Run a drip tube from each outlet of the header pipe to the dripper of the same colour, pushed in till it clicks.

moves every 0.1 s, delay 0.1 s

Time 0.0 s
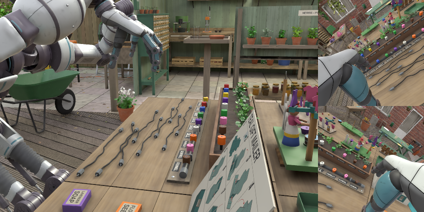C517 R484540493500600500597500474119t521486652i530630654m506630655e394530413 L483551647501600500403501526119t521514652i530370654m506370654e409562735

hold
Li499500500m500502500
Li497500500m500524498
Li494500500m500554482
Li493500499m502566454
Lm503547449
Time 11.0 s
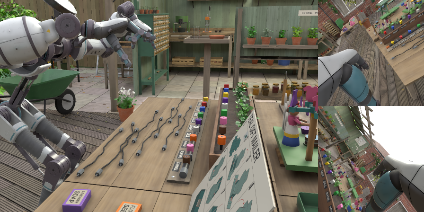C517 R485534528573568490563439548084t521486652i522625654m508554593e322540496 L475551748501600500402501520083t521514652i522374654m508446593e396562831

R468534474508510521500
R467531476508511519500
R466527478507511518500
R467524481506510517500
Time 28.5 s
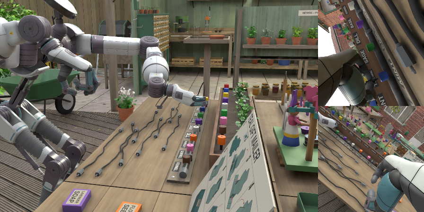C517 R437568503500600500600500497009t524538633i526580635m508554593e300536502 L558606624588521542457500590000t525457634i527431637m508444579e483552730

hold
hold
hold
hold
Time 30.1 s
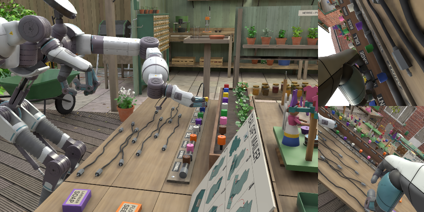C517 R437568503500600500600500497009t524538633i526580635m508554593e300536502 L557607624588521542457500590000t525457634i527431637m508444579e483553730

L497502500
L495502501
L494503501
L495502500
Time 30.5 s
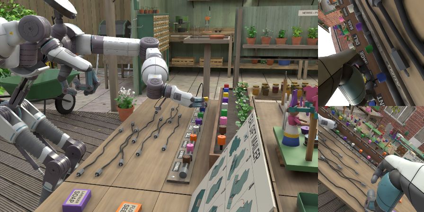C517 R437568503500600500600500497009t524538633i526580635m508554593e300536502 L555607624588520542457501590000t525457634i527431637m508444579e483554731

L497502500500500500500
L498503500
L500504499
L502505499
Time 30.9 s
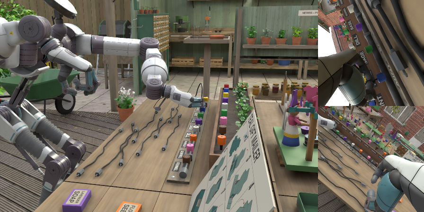C517 R437568503500600500600500497009t524538633i526580635m508554593e300536502 L555607624588520542457501590000t525457634i527431637m508444579e483554731

L501505499
L501506499
L501507500
L501507500
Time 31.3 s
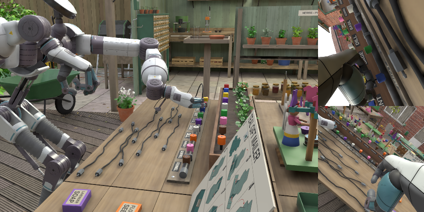C517 R437568503500600500600500497009t524538633i526580635m508554593e300536502 L556608624588520542457501590000t524457634i527431637m508444579e483555730

hold
hold
hold
hold
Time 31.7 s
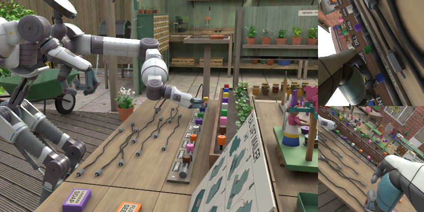C517 R437568503500600500600500497009t524538633i526580635m508554593e300536502 L556608624588520542457501590000t524457634i527431637m508444579e483555730

L500504500t504473483i506526480
L500503501t502487494i503513493
L499502502t500501500i500501500
L499500502i499500500e500496502
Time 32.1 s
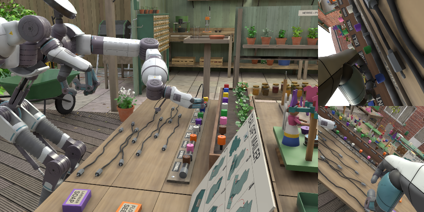C517 R437568503500600500600500497009t524538633i526580635m508554593e300536502 L556608624588521542457501590000t524457634i528430637m508444579e483555731

L500494502i499499500e500492502
L501486501t500501499e500491504
L503484501t500502499i500498499e500491504
L504488502t500506500i499494499m500501502e501490502
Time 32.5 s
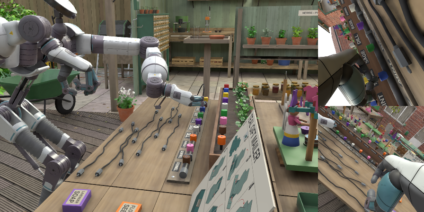C517 R437568503500600500600500497009t524538633i526580635m508554593e300535502 L556605624588520542457501590001t524459633i527429638m508444579e483553731

L503493501t500505500i498491498m500501507e500495503
Lt500502500i499495499m500500507e500499501
Lt500499500m500500508
Lt500497500i500503500m500500508
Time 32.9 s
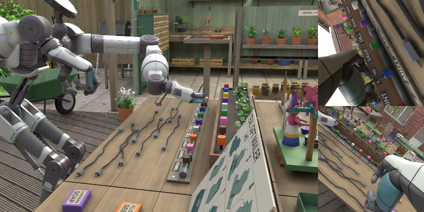C517 R437568503500600500600500497009t524538633i526580635m508554593e300535502 L557602625588521542457501590009t524463633i526422636m508445587e483550732

Lt501494500i501506500
hold
Lt500496500i501506500
Li501506500
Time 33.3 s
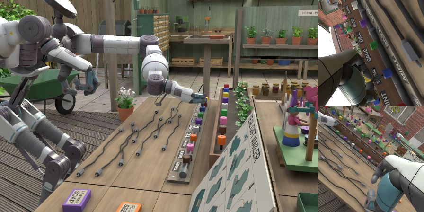C517 R437568503500600500600500497009t524538633i526580635m508554593e300535502 L557602625588520542457501590001t525458633i527427636m508446592e483550732

Lt500497500i501506500
Lt500496500i501506500
Lt500496500i500505499
L501501500t500495499i500505498
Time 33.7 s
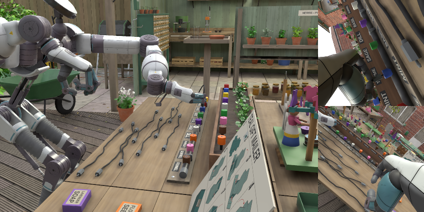C517 R437568503500600500600500497009t524538633i526580635m508554593e300535502 L557602625588520542457501590000t524455634i528434636m508446592e483550732

L501503500t500494499
L501506501t501495497i501505497
L501509501t502487492i503513492m500500497
L501512501t504478486i505521485m500501496
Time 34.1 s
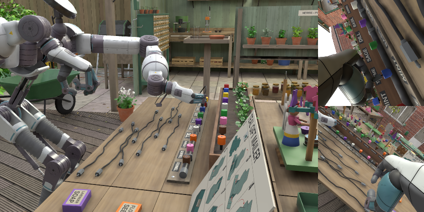C517 R437568503500600500600500497009t524538633i526580635m508554593e300535502 L557603625588520542457501590000t524453634i528435636m508446592e483551732

L500515501t505472482i506526480m500500496
L501516501t506472481i507526479m500500496
L501517502m500500496
L501518502m500500496
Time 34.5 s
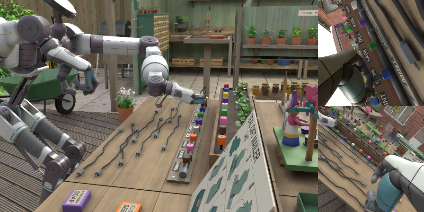C517 R437567503500600500600500497009t524538633i526580635m508554593e300535502 L557603624589520542457502590000t524450633i528435635m509446586e483552731

Lm500500496
Lm500500496
Li507527479m500500496
Lm500499497
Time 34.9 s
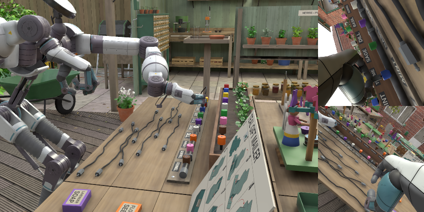C517 R437567503500600500600500497009t524538633i526580635m508554593e300535502 L557604624589520542457502590000t524450633i528435635m509446581e483553731

Lm500499498
hold
hold
hold
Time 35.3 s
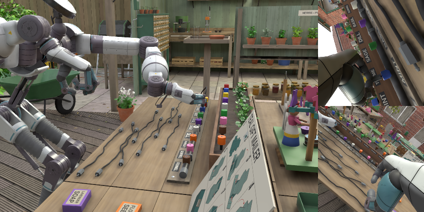C517 R436567503500600500600500497009t524538633i526580635m508554593e300535502 L557604624589520542457502590000t524450633i528435635m509445579e483553731

hold
hold
R507502506500499500500 L500508501t505474482
R513502515499498500500 L500501500t504483489i504517487m500500503e501492498
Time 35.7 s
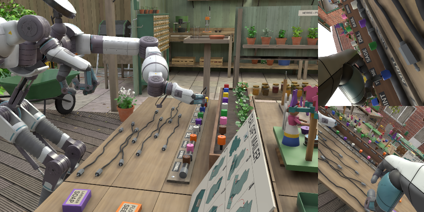C517 R437567503500600500600500497009t524538633i526580635m508554593e300535502 L557604624589521542457502590000t524450633i528435636m509445579e483553731

R523503529499497501500 L501500500t501500498i500499496m500500507e501492498
R529503540499496501500 L499500499t500511500i498487499m500503510e500498499
R533502547498494500500 L492499496t501513501i498485500m500501509
R534502550498493499500 L483497493t501513502i498487502m500500506
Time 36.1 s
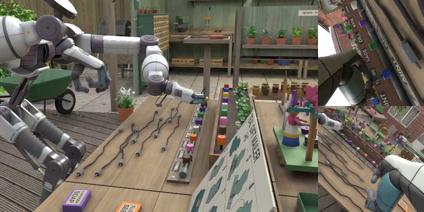C517 R446568517500600498600500502009t524538633i526580635m508554593e308537499 L557603624588521542457501590000t524456632i527428634m509447588e483551731

R535504552498492500500 L467492491t500505501i499495501m500499504e501496494
R535504552498492500500 L454486493i500500501e501492496
R535504552498492500500 L449476504499498503500t500498500i500502500e500488504
R534503551498491499500 L453467517498496506500e499484515
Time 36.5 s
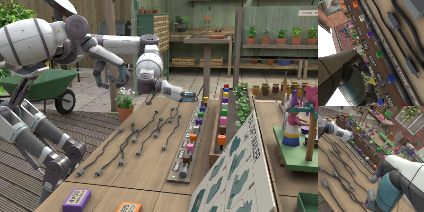C517 R461570539500600495599501513009t524538633i526580635m508554593e329541494 L541599621588521541457501590011t524464633i526420636m509446593e484549730

R534503552498490499500e558508498 L465459530497495508500e497479527
R535504552498490499500e561507501 L478457540496494509500e494477536
R535504552497490499500e560506505 L487463550495492510500e492480548
R535505552497489499500e560509507 L490473557494492511500e487486553
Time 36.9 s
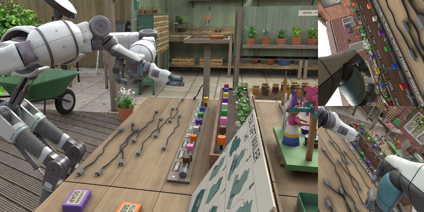C517 R477572564502600491596501529009t524538633i526580635m508554593e361546495 L527581637581536546450501587009t524463633i526421636m509446593e481539746

R535504551498489499500e560509512 L490481561493492512500e484491558
R534506551498489499500e559508515 L490485563493491512500e480493559
R534506551497489498500e558507518 L490488563492491513500e475496558
R534506551497489498500e557506521 L490489563492491513500e470497560
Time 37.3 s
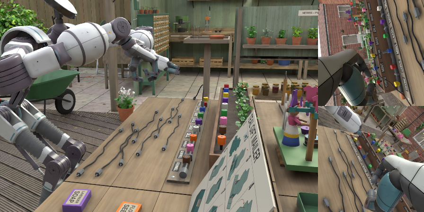C517 R491574586505599488590501544009t524538633i526580635m508554593e387549502 L521575663568554549441501581009t524463633i526421635m509446593e472536771

R534506551497489498500e555506524 L490491563491490513500e467498559
R534506550498489498500e552505526 L491492563490490513500e462499559
R534507550498489498500e550505529 L491493563489490513500e458501558
R533508550498489498500e548505531 L491493564489490513500e452501556
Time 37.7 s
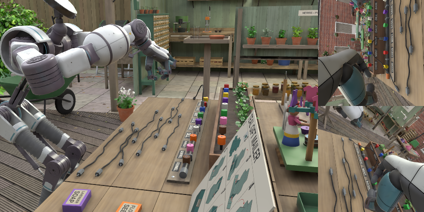C517 R506576608509599486581501559009t524538633i526580635m508554593e410551514 L515572689550572548431501572009t524463633i526421635m509446593e455536795

R533508551498489497500e545505533 L490494563489491512500e449502554
R533508551498489497500e543504535 L490494563488491511500e445503551
R533509550498489497500e541504537 L490495563488490511500e442504547
R534510550498489497500e539505539 L491496563488491511500e440505542
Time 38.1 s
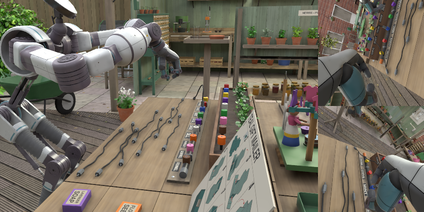C517 R519580630515598484570501571009t524538633i526580635m508554593e429553530 L509571715532586539422501562009t524463633i526421635m509446593e431537817

R534511550498490497500e537506541 L491496563488491510500e438505538
R534512550499490497500e534504541 L490497564488491510500
R533513549499490497500 L489497564488492509500
R533513549499491497500 L489497564488492508500
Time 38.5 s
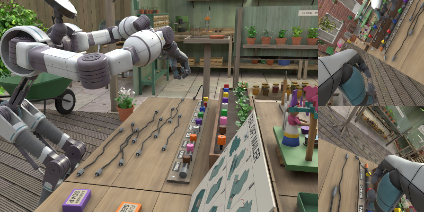C517 R532584650519597485560501580009t524538633i526580635m508554593e441554544 L504570739517595527415500553009t524463633i526421635m509446593e411539828

R533516549499491497500 L490497565488492507500
R533518548499492497500e525505547 L490498565489493506500
R533521547499493497500e522505548 L489498564490493506500
R533522546499493497500e520507550 L489498563491494505500e456507507
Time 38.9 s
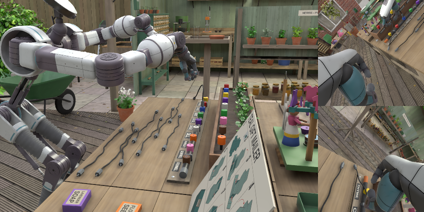C517 R546591671524596485550501587009t524538633i526580635m508554593e452556564 L498569765506599511410500544009t524463633i526421635m509446593e385542835

R531527545500493498500e517511550 L490498556493495504500e465508504
R529530542500494498500 L492500546494496503500
R525532534 L495500532
R519530525500498498500 L496499519499499501500
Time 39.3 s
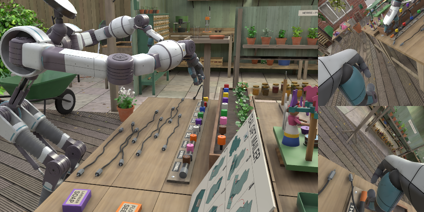C517 R558602691527595487541501591009t524538633i526580635m508554593e459560587 L493568787501600500407500538009t524463633i526421635m509446593e369544837

R512523515 L498499508
R507515507
R504507502 L500500499500500500500
hold
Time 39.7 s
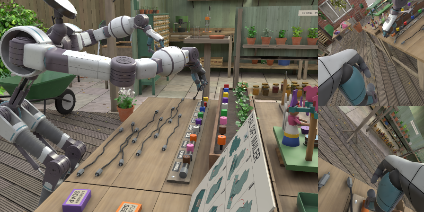C517 R562611697528595487540501591009t524538633i526580635m508554593e461565598 L492568791500600500407500537009t524463633i526421635m509446593e366545837

R500500499 L500500500
hold
hold
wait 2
R500500499
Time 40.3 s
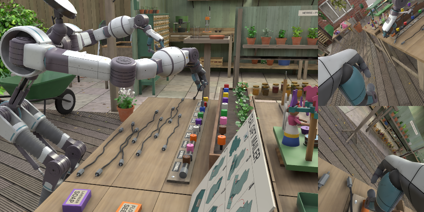C517 R563611697528595487540500591009t524538633i526580635m508554593e461565598 L492568791500600500407500537009t524463633i526421635m509446593e366545837

hold
hold
hold
R498502501500504500500t500497500i499502500
R496504502500508501500
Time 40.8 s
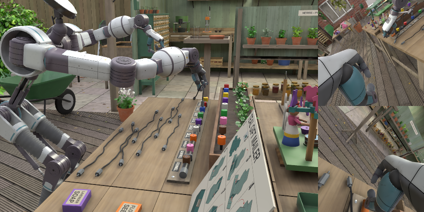C517 R563611697528595487541500591009t524538633i526580635m508554593e461565598 L492568791500600500407500537009t524463633i526421635m509446593e366545837

R494505503501513501500e500497498
R493504503501516501500
R493504502501518501500
R493505503501518501500
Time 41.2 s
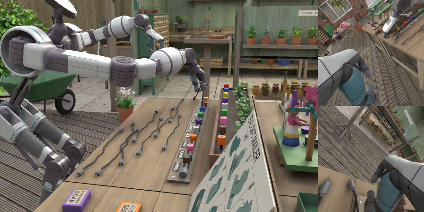C517 R560613697524596483556500583013t524535633i526581635m508554593e461564597 L492568791500600500407500537009t524463633i526421635m509446593e366544837

R494505503500518501500
R495504503500518500500
R495504503501518500500
R495504503501518501500e501498509
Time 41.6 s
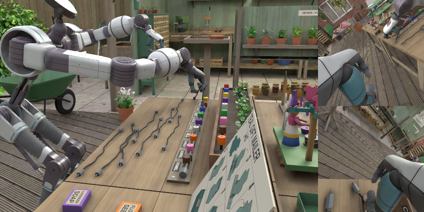C517 R557615698518596479576500565013t524535633i526581635m508554593e461565599 L492568791500600500407500537009t524463633i526421635m509446593e366544837

R495505502501518501500e503490510
R496504501501518500500e504485510
R495505502501518500500e503491512
R495506502501518500500e502498514
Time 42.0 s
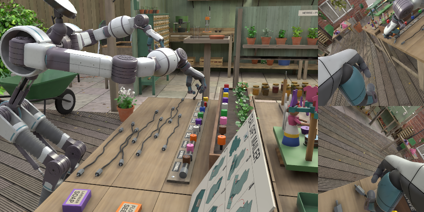C517 R555617699511597477591500542013t524535633i526582635m508554593e462562603 L492568791500600500407500537009t524463633i526421635m509446593e366544837

R495507502501518501500
R495508502501517501500
R494510503501513500500
R495512501500510500500
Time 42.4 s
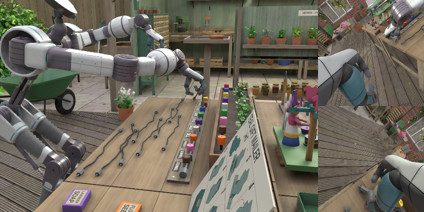C517 R552620700503597478599500514013t524535633i526582635m508554593e462564610 L492568791500600500407500537009t524463633i526421635m509446593e366544837

R496512501
R498510501
hold
R500501500
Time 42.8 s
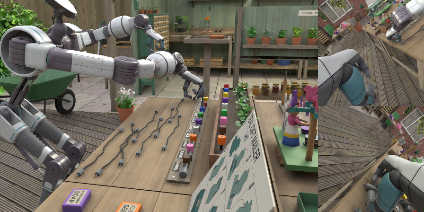C517 R551625700501597477600500508013t524535633i526582635m508554593e461566612 L492568791500600500407500537009t524463633i526421635m509446593e366544837

Rt500501500i500498500
Rt500505500i501495500
hold
Ri501495500
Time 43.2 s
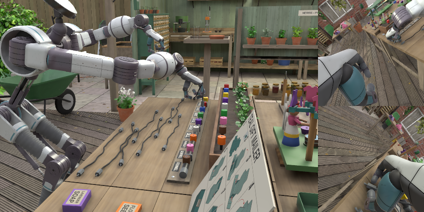C517 R551625700502597477600500508007t524539633i527578635m508554593e461566612 L492568791500600500407500537009t524463633i526421635m509446593e366544837

Ri501495500
Ri500495500
Rt500502500i500495500
Rt500503500i500495500
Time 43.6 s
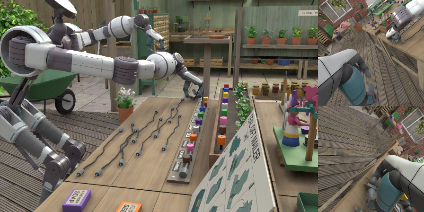C517 R551625700502597477600500508003t524540633i527572636m508554593e461566612 L492568791500600500407500537009t524463633i526421635m509446593e366544837

Rt500499500i500499500
Rt500501499i500499498m500500499
Rt500502499i500498498m500499496
Rt500504499i501496499
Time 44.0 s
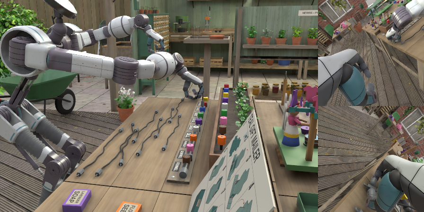C517 R551625700502597477600500508001t524541633i527570635m508554591e461566612 L492568791500600500407500537009t524463633i526421636m509446593e366544837

Rm500500496
Rt500504499m500500496
Ri500497498m500500496
Rm500500496
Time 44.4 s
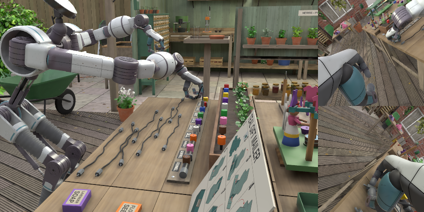C517 R551625700502597477600500508000t524541633i528570636m509554586e461566612 L492568791500600500407500537009t524463633i526421635m509446593e366544837

Rt501506498i501494497m500500497
Rt501507497m500501499
Rt501508497i501492496m500501501
R500498500t501509497m500500502
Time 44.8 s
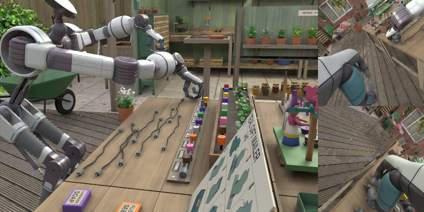C517 R551625700502597477600500508000t524542633i527570636m509555584e461566612 L492568791500600500407500537009t524463633i526421635m509446593e366544837

R500494500i502491495m500500502
R500489500t501509496m500500502
R500485500t501510496i502490495e502490499
R500484500e502489499
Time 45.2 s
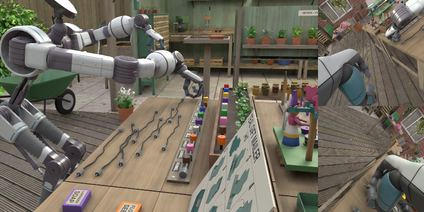C517 R551621700502597477600500508000t524542633i527570636m509554586e462564611 L492568791500600500407500537009t524463633i526421635m509446593e366544837

R500485500t502511495i502489494e501491499
R500489500
R500493500i502488493m500500499
R500497500t501512494i502487492
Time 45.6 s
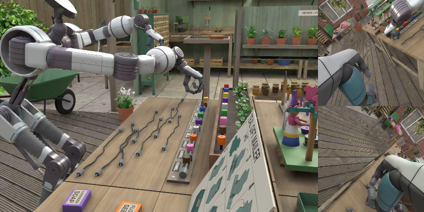C517 R551616700502597477600500508000t524543634i528570636m509555586e462561611 L492568791500600500407500537009t524463633i526421635m509446593e366544837

hold
Rt502513493i503486492
hold
Rt502514493i503485491m500500499
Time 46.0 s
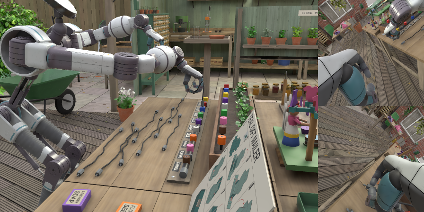C517 R551616700502597477600500508000t525542633i528569636m509555585e462561611 L492568791500600500407500537009t524463633i526421635m509446593e366544837

R500499500
R500495497t501516492i501485490
R500488492
R499478486496497499500t502517491i500484489m500500499
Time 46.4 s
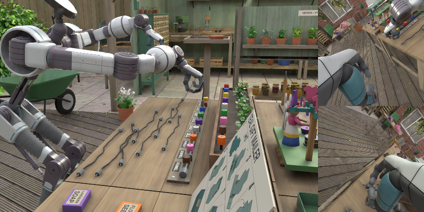C517 R551614699502597477600500508000t525543634i531569636m509555584e462560611 L492568791500600500407500537009t524463633i526421635m509446593e366544837

R498469482492494499500e502477486
R498467480487490499500e502471487
R497469481483487498500t502518491i502483489e501471489
R497473483481486497500t503519490i503482488e500472491
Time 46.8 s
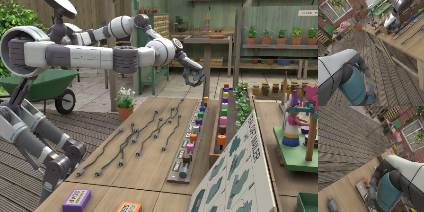C517 R550602691508593464598500520000t525542634i528569636m509555584e463552605 L492568790500600500407500537009t524463633i526421635m509446593e366545837

R497475483481486496500
R496478483482486495500
R495479483482486494500t503520489i504481488m500500499
R495480482482485493500
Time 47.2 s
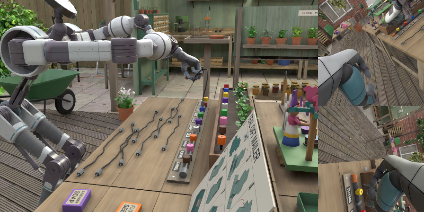C517 R550589682527577442591500542000t525542634i527569636m509555583e463539598 L492568791500600500407500537009t524463633i526421635m509446593e366544837

R495482482483485492500t503521488i505480487e494475477
R494484479484486491500
R494486477484486490500t503522488i505479486m500501499
R496490474484486489500
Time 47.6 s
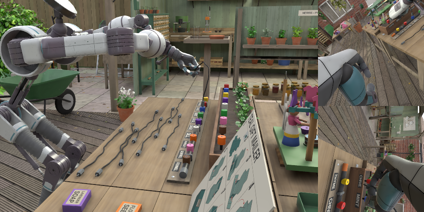C517 R548582674548558434581500559000t525542634i527569636m509555583e461531590 L492568791500600500407500537009t524463633i526421635m509446593e366544837

R500493470485486489500t503523487i505478485
R508497469486486488500e487491465
R517499470487486488500t503524486i505478484m500500499e488494470
R528501472490488490500e491498478
